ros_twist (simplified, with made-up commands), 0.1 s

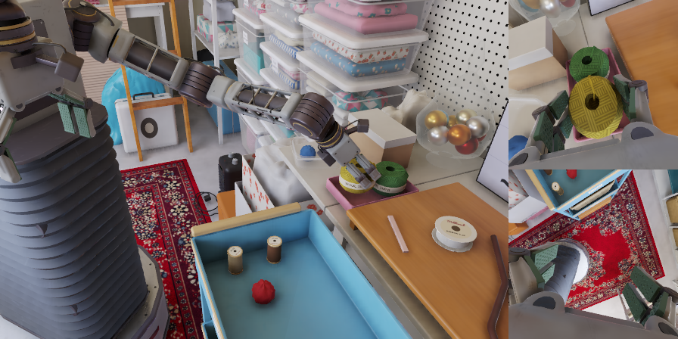R 466 -223 344, 0 0 -100, 0 -100 0, 112. L 816 324 84, 46 47 -75, 71 -71 -1, 76. Camera 912 -509 620, -35 75 -56, 91 42 0

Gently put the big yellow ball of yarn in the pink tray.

right_twist: {linear: {x: 0.000, y: 0.001, z: 0.000}, angular: {x: 0.00, y: 0.00, z: 0.00}}
right_gripper: {position: 0.112}
left_twist: {linear: {x: 0.005, y: 0.004, z: -0.088}, angular: {x: 0.00, y: 0.00, z: 0.00}}
left_gripper: {position: 0.075}
